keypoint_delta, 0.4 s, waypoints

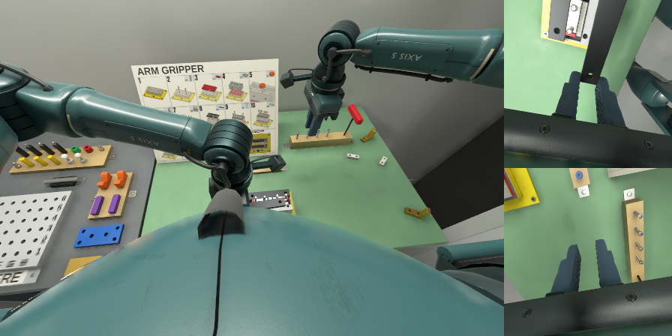R 160 378 397, 0 100 0, -10 0 99, 20. L -34 424 187, -1 100 0, 12 0 -99, 20. Base. Head -6 55. Camera 559, 0 82 57, 100 0 0

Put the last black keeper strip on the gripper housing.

R500500500500500500500500500 L528513515498501520503501480 B500500500 E500500
